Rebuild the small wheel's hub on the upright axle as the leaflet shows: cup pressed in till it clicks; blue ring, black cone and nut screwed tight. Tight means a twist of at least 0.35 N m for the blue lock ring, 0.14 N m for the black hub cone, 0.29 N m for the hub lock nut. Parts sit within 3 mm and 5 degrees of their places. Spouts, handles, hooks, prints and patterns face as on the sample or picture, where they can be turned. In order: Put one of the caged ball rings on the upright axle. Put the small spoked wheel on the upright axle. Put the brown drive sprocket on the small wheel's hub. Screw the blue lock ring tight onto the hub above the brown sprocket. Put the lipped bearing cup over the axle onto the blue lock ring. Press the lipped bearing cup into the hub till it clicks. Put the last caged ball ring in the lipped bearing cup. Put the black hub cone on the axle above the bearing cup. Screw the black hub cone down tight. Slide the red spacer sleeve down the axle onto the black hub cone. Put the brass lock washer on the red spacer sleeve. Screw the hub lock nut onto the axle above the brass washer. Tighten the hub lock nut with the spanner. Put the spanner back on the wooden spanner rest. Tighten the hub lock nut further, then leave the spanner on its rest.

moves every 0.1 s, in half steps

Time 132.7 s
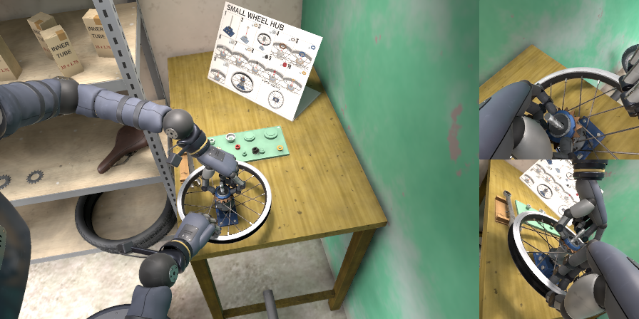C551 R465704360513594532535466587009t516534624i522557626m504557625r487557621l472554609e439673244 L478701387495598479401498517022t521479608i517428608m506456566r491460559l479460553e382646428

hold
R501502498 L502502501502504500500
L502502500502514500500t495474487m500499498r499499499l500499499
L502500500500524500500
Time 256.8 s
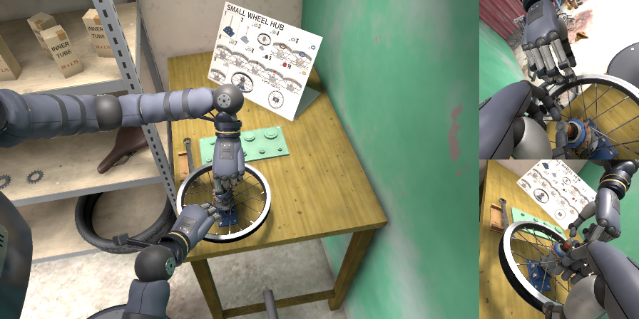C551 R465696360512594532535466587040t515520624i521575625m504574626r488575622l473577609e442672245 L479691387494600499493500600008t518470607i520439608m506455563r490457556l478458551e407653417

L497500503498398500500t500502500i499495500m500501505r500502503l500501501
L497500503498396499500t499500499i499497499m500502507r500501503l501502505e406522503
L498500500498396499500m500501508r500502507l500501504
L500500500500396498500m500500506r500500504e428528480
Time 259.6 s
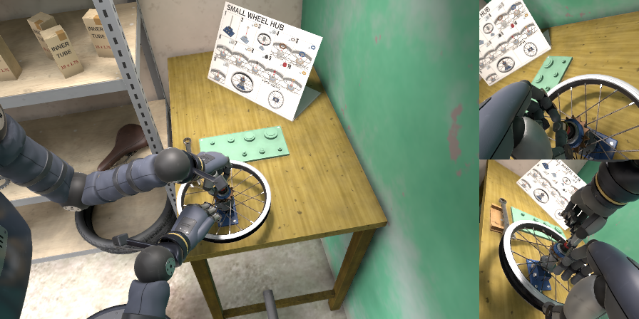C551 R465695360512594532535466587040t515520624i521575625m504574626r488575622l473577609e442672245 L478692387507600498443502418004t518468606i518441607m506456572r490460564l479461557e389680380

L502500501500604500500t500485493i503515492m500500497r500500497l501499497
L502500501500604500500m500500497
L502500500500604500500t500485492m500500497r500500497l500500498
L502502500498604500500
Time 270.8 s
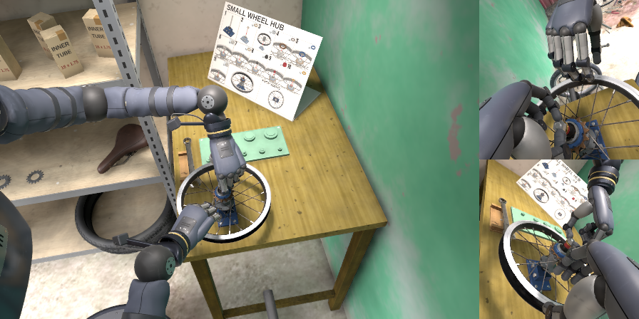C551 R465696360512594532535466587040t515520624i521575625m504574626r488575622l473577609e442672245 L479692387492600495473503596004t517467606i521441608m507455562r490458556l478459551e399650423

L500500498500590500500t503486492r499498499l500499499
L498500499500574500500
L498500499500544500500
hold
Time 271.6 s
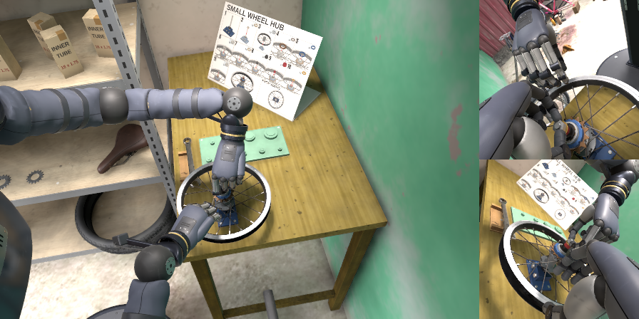C551 R465696360512594532535466587040t515520624i521575625m504574626r488575622l473577609e442672245 L478692387491600499515503599004t517467606i520441609m507455562r490457555l478458550e414648418

L500492502501472498500t501503500i502498500
L499494502502442500500t500504501i500497500
L499498502502412500500t500505501i500496500
L499500502501398498500t500502500i498495500m500501505r500502504l501502504
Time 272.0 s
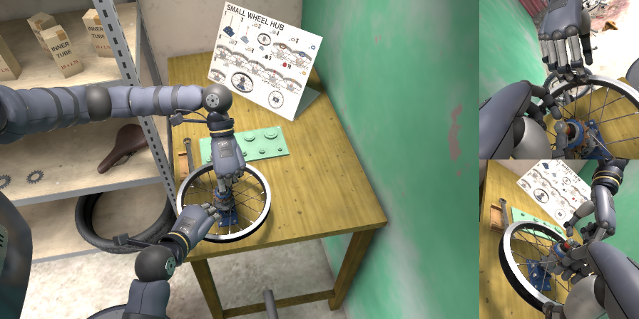C551 R465696360512594532535466587040t515520624i521575625m504574626r488575622l473577609e442672245 L478691387492600496465501594011t517472607i521436609m507455563r490457556l478458551e402649422

L500498502501396498500i498497499m500501506l500501503e408506517
L500498500500398498500m500500506r500502507l501502505
L500500500500402498500i498500499m500500506r500500504l500501503
L498500500500402500500m500500506r500500504e447522485
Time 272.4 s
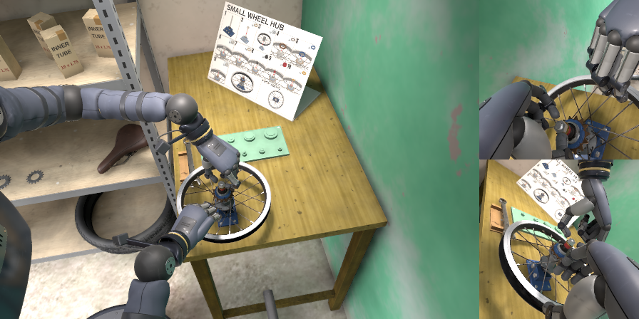C551 R465695360512594532535466587040t515520624i521575625m504574626r488575622l473577609e442672245 L478691387498600493410501544011t517472607i518434608m507456571r490459562l478460556e384650425

L498498500502402500500l500500502
L500500500502400500500r500500502
L500500500502396500500r500500502l501500502e504578421
L498502499500396500500
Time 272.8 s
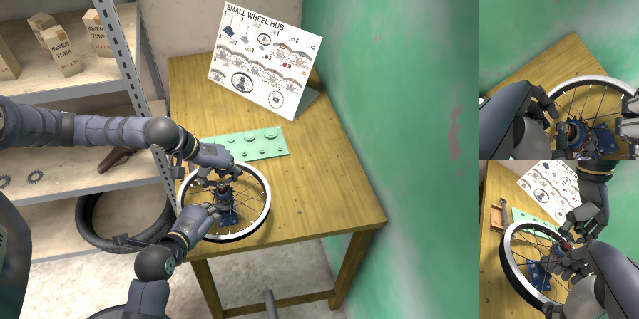C551 R465696360512594532535466587040t515520624i521575625m504574626r488575622l473577609e442672245 L478691387504600494405502469011t517472607i517434608m507456574r490459565l478461558e380662414

L498502499500396502500r500501501l501500501
L498502499503396503500l500500501
L499502496502396501500
L499506496502406501500
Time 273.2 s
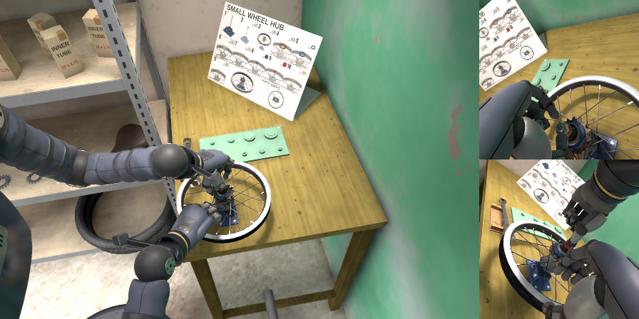C551 R465695360512594532535466587040t515520624i521575625m504574626r488575622l473577609e442672245 L478691388508600498454502411011t517472607i517434608m507456574r490460566l478461559e390676392

L499508494501420504500
L499506494501450504500
hold
L500502498500498502500
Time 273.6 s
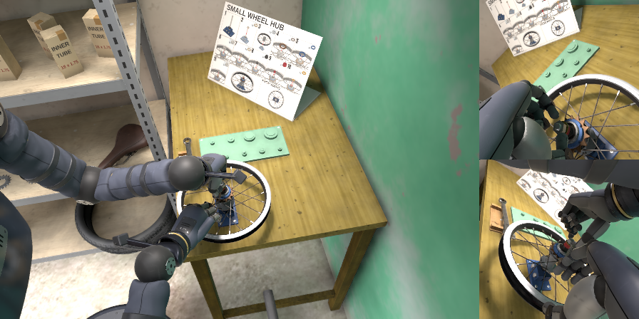C551 R465695360512594532535466587040t515520624i521575625m504574626r488575622l473577609e442672245 L478692387507600501483502402011t517472607i517434608m507456574r490460566l478461559e399678381

hold
hold
hold
hold
L502500500
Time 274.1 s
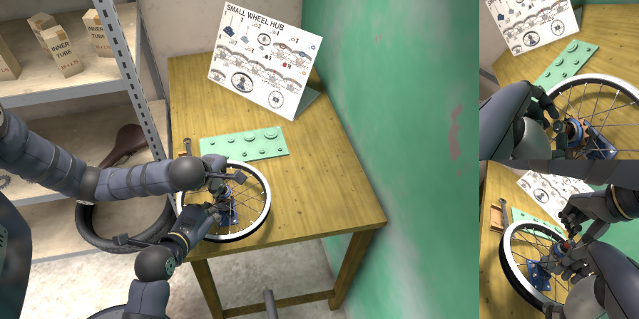C551 R465696360512594532535466587040t515520624i521575625m504574626r488575622l473577609e442672245 L478692387506600501482502402011t517472607i517434608m507456574r490460566l478461559e399678381

hold
L500500500
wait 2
Lt500495500i501505500
hold
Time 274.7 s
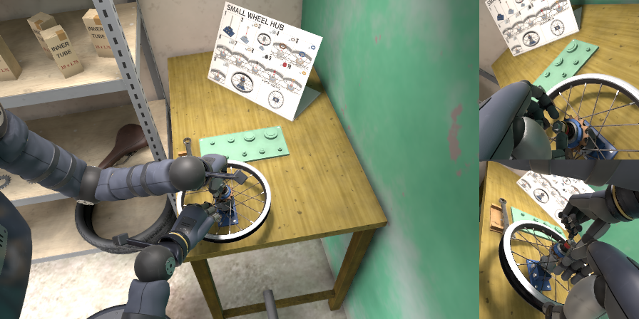C551 R465695360512594532535466587040t515520624i521575625m504574626r488575622l473577609e442672245 L478692387506600501482502402010t517471607i518435608m507456574r490460566l478461559e399678381

L500500500500502500500i500505500
L500500500500504500500t500502500i500505500
L500500502500512500500i500505500
L500500502500526500500t500499498i500503498
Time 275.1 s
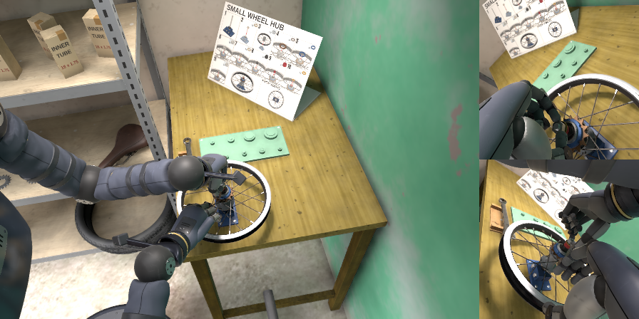C551 R465695360512594532535466587040t515520624i521575625m504574626r488575622l473577609e442672245 L478692387506600501478502403006t517470607i518441608m507456574r490460566l478461559e398678382

L500500500498558500500t501491496i502507495m500500497r500500497l501500498
L500500500498588500500t501485493i502511492
L500500502500602498500t501486493i503513492m500500497r500500497l501499497
L502500501498604499500t501485493i503515492m500500497r500500497
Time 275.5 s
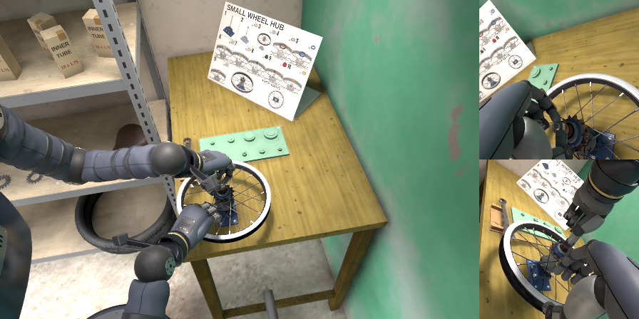C551 R465695360512594532535466587040t515520624i521575625m504574626r488575622l473577609e442672245 L478693387505600497428501431004t518468606i518441607m507456571r490460563l479460557e386674396

L502500501498604500500m500500497l501500498
L502500500500602500500t500485492m500500497r500500497l500500498
L502500500498590499500i503515491m500500497l500500498
L502500500498574499500m500500497r500499497l500500498
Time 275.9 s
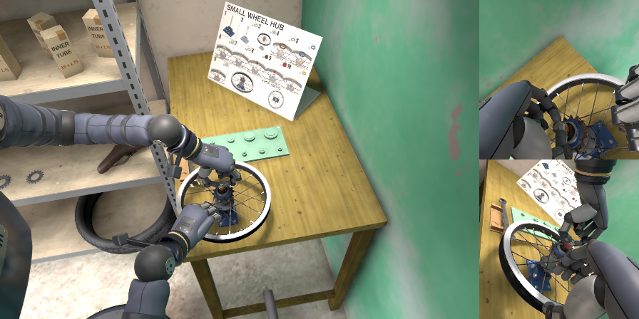C551 R465696360512594532535466587040t515520624i521575625m504574626r488575622l473577609e442672245 L478692387501600493400501499004t518468607i518441608m507456567r490460560l479460554e380660416

L502500501500542498500
L500500502500514500500t501485491m500500497r500499498l500499498
hold
hold
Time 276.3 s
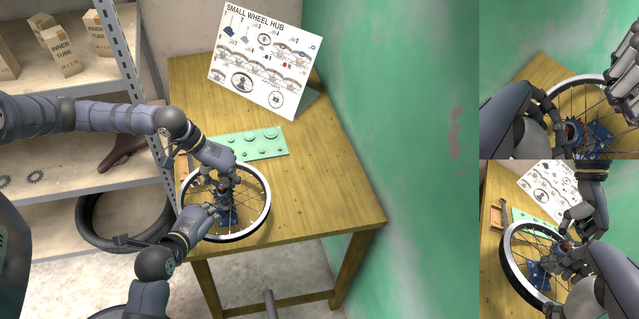C551 R465696360512594532535466587040t515520624i521575625m504574626r488575622l473577609e442672245 L479692387500600493402501518004t518468607i518441608m507456564r490459557l478459552e380656421

L502500501498540500500m500499499r500499499l500499499
L502500500498582500500
L502502500500598498500e553452533
L502502500500600498500r500499499
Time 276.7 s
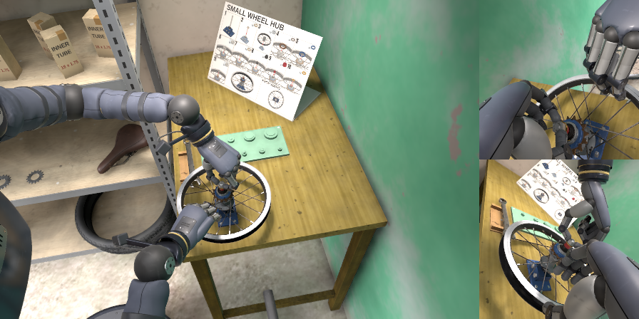C551 R465695360513594532535466587040t515520624i521575625m504574626r488575622l473577609e442672245 L479693387496600494422501562005t518468607i518441608m507455563r490458557l478458551e387648426

L502502500498604500500
L502500500498610500500
L502500500498606500500
L502500500498592500500
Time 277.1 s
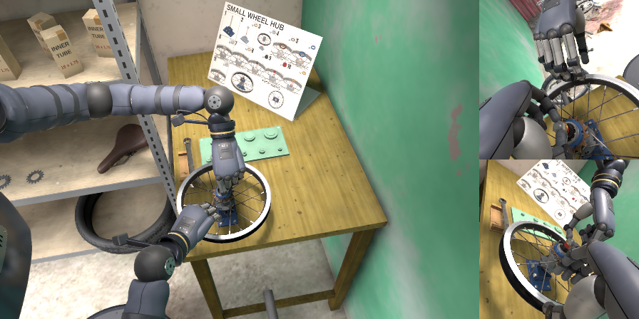C551 R465695360512594532535466587040t515520624i521575625m504574626r488575622l473577609e442672245 L478693387493600497489502599005t519468607i518441608m507455563r490457556l478458551e406647423

L502500500500564500500
L502500500500530500500
hold
hold
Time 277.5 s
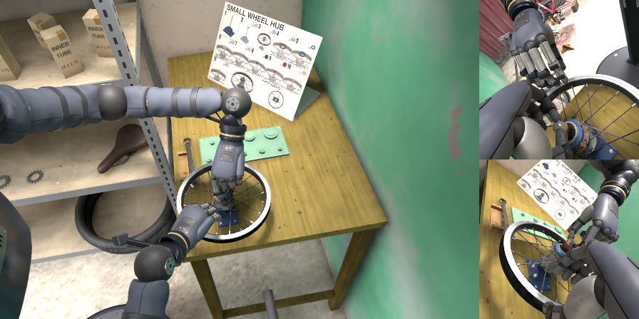C551 R465695360512594532535466587040t515520624i521575625m504574626r488575622l473577609e442672245 L478693386492600499518502598004t519468607i518441608m507455563r490457556l478458551e413646420

hold
L502498500t500492496i502508496
L502498500500498502500t500499500i500501500
L502494501500488502500t500502500i500499500
L500492502500474500500t500503500i499497500
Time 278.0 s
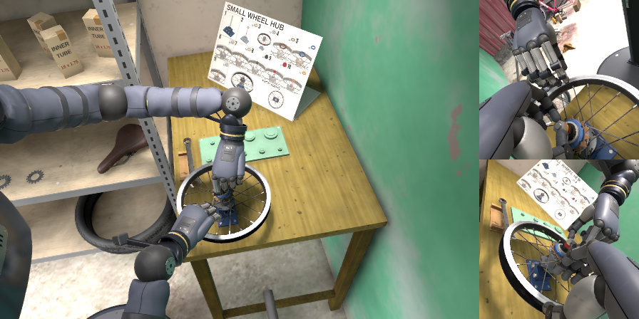C551 R465696360512594532535466587040t515520624i521575625m504574626r488575622l473577609e442672245 L479692387492600499514502599006t519468607i518440609m507455563r490457556l478458551e413646420

L500494502500442500500t500505501i500496499
L498500500502412500500t499504500i499494500m500501503r500501502l500501501
L497500503502398500500t499501499i500496499m500501507r500503503l501502505
L499500502500396500500m500502507r500502506l500501503
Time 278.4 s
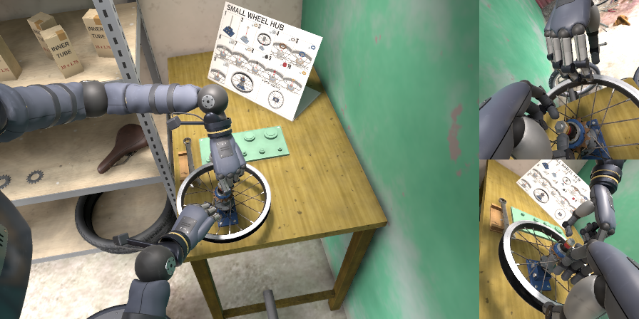C551 R465696360512594532535466587040t515520624i521575625m504574626r488575622l473577609e442672245 L479692387493600496457501590013t518473607i517434608m507456566r490459558l478459553e397647425

L500500500500400498500m499500506r500501504l501501505
L500500498500402498500m499500505r500500503l501501504e429530488
L498500499500400500500r500500502e443564456
L496502501502396501500m500500502r500500502l500500502
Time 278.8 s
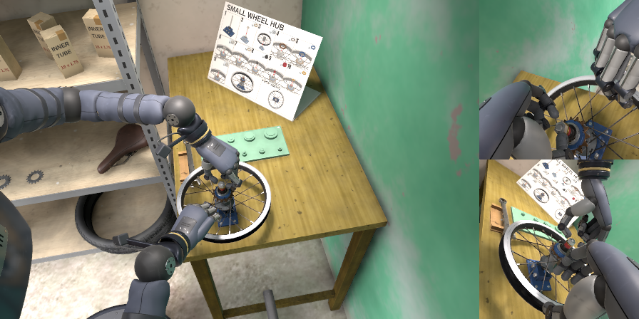C551 R465696360512594532535466587040t515520624i521575625m504574626r488575622l473577609e442672245 L479692387498600492407501535012t518472606i518434607m506457573r490460563l479461558e382653423

L498500500502396500500r500500502e482570432
L500500500502396500500r500500502l500500501
L498500500502396501500r500500502
L498502499502396501500
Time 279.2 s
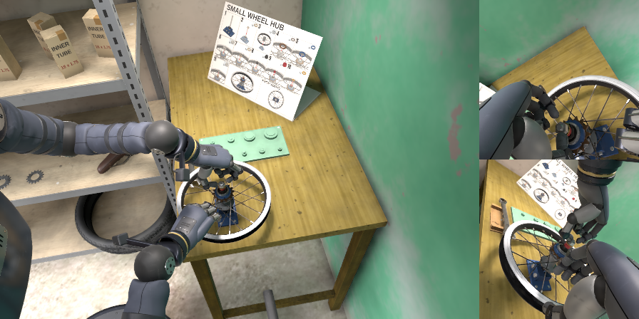C551 R465695360512594532535466587040t515520624i521575625m504574626r488575622l473577609e442672245 L478691387504600494409501459012t518472606i518434607m506457574r490460565l479461559e381668407

L498504499502394501500
L499504496502396501500
L499506494503408503500
L499508494501424504500
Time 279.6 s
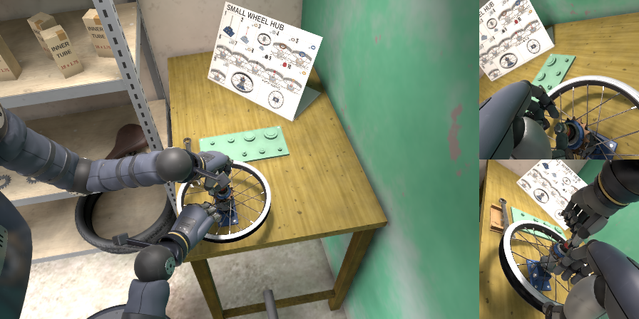C551 R465695360512594532535466587040t515520624i521575625m504574626r488575622l473577609e442672245 L478692388508600499462502408012t518472606i518434607m506457574r490460566l479461559e394678385

L499506496500454502500
L500502498500484502500
L498500499
L498500499500500502500
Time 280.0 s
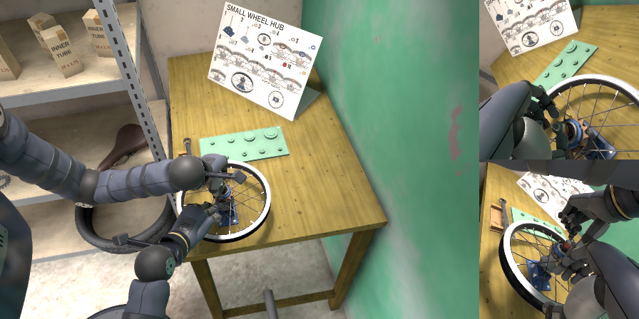C551 R465695360512594532535466587040t515520624i521575625m504574626r488575622l473577609e442672245 L478693387507600501482502402012t518472606i518434607m506457574r490460566l479461559e398679379

Lt500497500i500503500
Lt500495500i500505500
L502500500
L500500500500502500500i501505500e500496508
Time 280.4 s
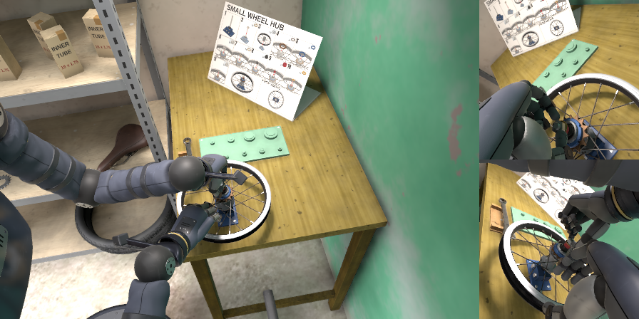C551 R465696360512594532535466587040t515520624i521575625m504574626r488575622l473577609e442672245 L478693387506600501482502402006t518468606i518438608m506457574r490460566l479461559e399679379

L500500500500504500500t500503500i501505500
L500500502500512500500t500503500i499500500
L500500500500524500500t500496498i500504498m500500499r500500499l500500499
L500500500498554500500t501489496i502509495m500500497r500500497l500500497
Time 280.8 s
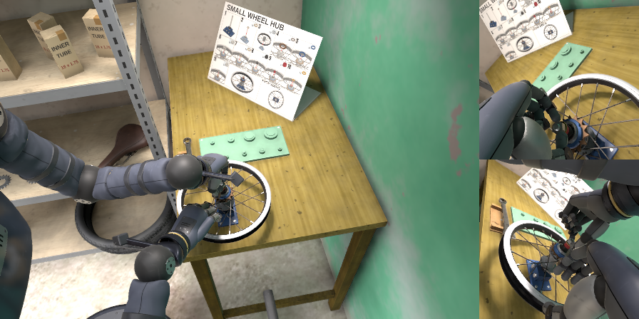C551 R465696360512594532535466587040t515520624i521575625m504574626r488575622l473577609e442672245 L478693387506600500472502404006t518470606i518440608m506457574r490460566l479461559e397678382

L500500502498586500500t501490496i502509495l501500497
L500500502500600500500t500490495i502510494m500500497r500500497e431466600
L500500502500604498500t499488494i502511493m500500497r500500497l501499498
L500500502498604499500t498487493i502513492m500500497l500500498
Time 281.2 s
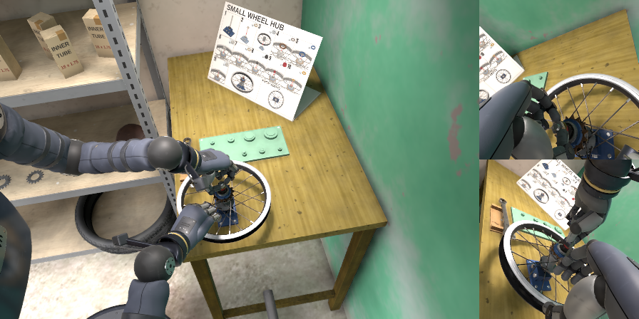C551 R465695360512594532535466587040t515520624i521575625m504574626r488575622l473577609e442672245 L478693387504600496416501445005t521468606i518440608m506457570r491460562l479460556e383671401

L502500501498602500500m500500497r500500497l500500498
L502500501498592500500t498487493m500500497r500500497l500500498
L501500506498576499500t498485493i503515492m500500497l500499498
L502498508500546498500
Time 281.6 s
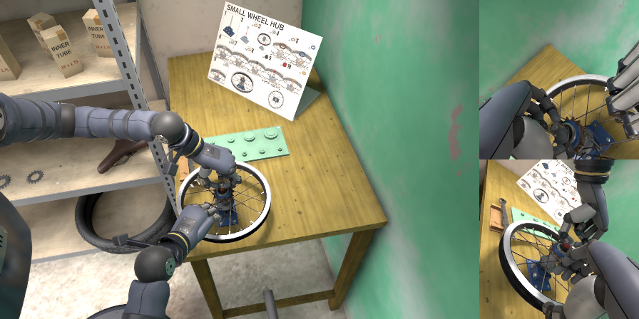C551 R465695360512594532535466587040t515520624i521575625m504574626r488575622l473577609e442672245 L479693386500600493401501511002t521466606i518442607m506457566r491460558l479460553e380657419

Lm500499498r499499498l500499498
hold
hold
L500500502500500500500t496486491m500499499r500498499l500499499
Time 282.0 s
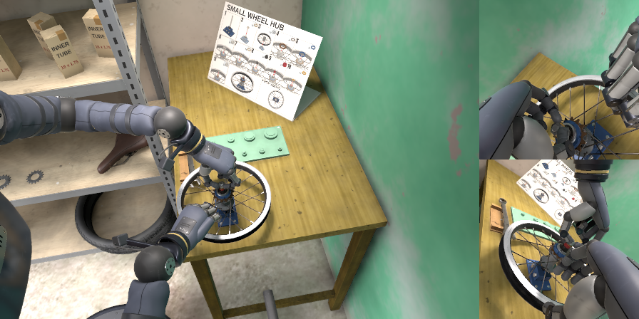C551 R465695360512594532535466587040t515520624i521575625m504574626r488575622l473577609e442672245 L479693386500600493402501518002t522466607i519442608m506456564r490459557l478459551e380656421

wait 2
Lt496488493i502514491r500499500
Lt498489494i502513491
Lt498495497i501507496
Lt500501500i501500500r500501500
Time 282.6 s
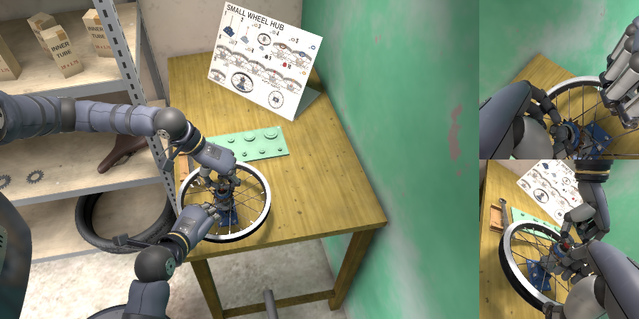C551 R465695360512594532535466587040t515520624i521575625m504574626r488575622l473577609e442672245 L479693385500600493402501519000t521464605i519442608m506455563r490457556l478458551e380656421

L499500506t500502500i500498500
Lt500504500i500497500
Lt500505500i500496500
Lt499507502i500493500m500501503r500501502l500501502
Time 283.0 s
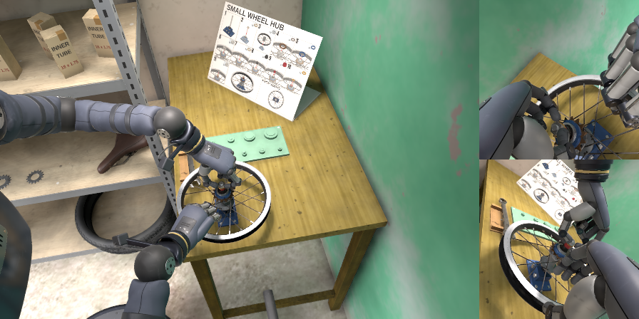C551 R465695360512594532535466587040t515520624i521575625m504574626r488575622l473577609e442672245 L478693386500600493402501518007t522469605i519438608m506455563r490458556l478458551e380656421

Lt496506501i499495500m500500506r500501503l500501503
Lt497502501m500500506r500501507l501502506
Lt497500500m500500506l500501504
Lm500501505r500500504l500500503
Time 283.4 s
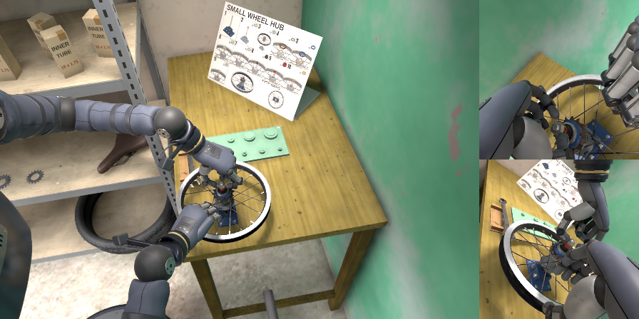C551 R465695360512594532535466587040t515520624i521575625m504574626r488575622l473577609e442672245 L478693386500600493402501518012t518472607i518434608m506456571r490460563l478460556e380656421

Lm500501504r500500502l500500502
Lr500500502
Lr500500502
Ll500500501
Lt500499500i500501500l501501502
L500500502t500495500i500505500
L501500506
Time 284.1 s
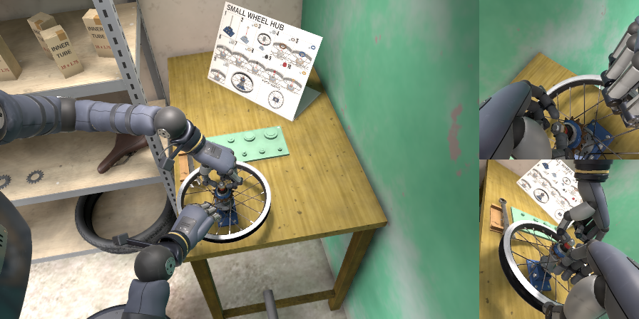C551 R465695360512594532535466587040t515520624i521575625m504574626r488575622l473577609e442672245 L479693386500600493402501518009t518471607i518436608m506456574r490460566l479461560e380656421

L501500506500502500500i500505500
L501500504t500502500i501505500
L500500502500508500500i501505500
L500500500500518500500t499501499i500501499
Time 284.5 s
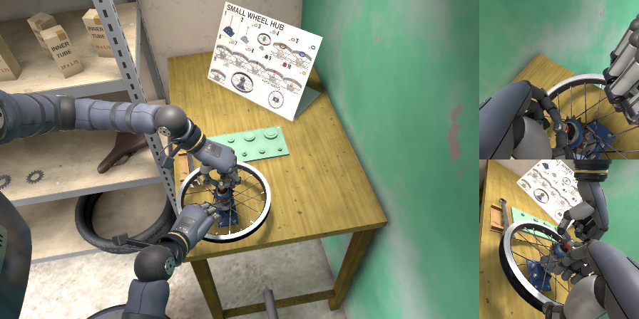C551 R465695360512594532535466587040t515520624i521575625m504574626r488575622l473577609e442672245 L479693387500600493402501521007t518470607i519441609m506456574r490460566l479461560e380655422

L500502498498544500500t500493497i501505496m500500499r500500499l500500498
L500502498498576500500t501487494i502510493m500500497r500500497l500500497
L502500500500594500500t502485493i503514492e556480512
L501500498500600500500t501486493m500500497r500500497l501500497
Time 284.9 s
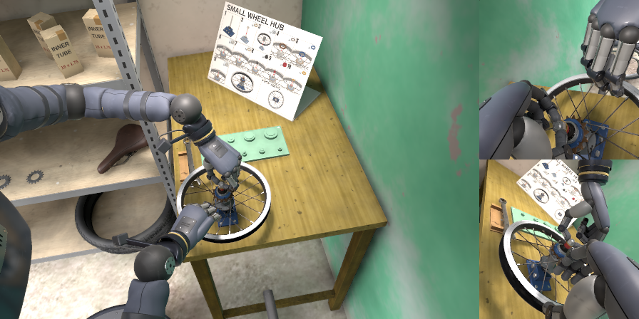C551 R465695360513594532535466587040t515520624i521575625m504574626r488575622l473577609e442672245 L479693387496600494425501566004t518468606i518441607m506456571r490460563l479461557e388650425

L501498496498604500500t501485493i503515492m500500497r500500497
L501500496498604500500m500500497l501499498
L499500496498598500500t501485492i503515491m500500497r500500497l500500498
L499500496498586500500
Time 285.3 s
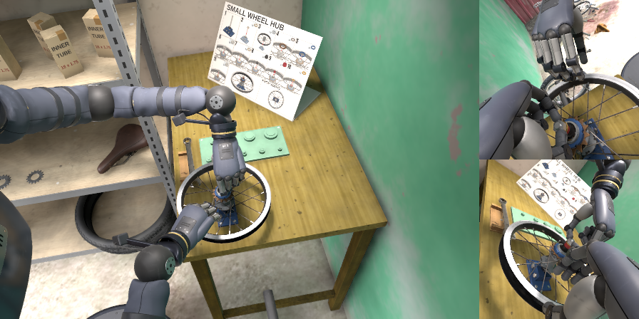C551 R465696360512594532535466587040t515520624i521575625m504574626r488575622l473577609e442672245 L479693387493600498491502600004t518468607i519441608m506456568r491460560l479460554e406648421

L500500498498560500500m500500497r499500497l500500498
L500498498500528500500
Lm500500497r500499498l500499498
hold
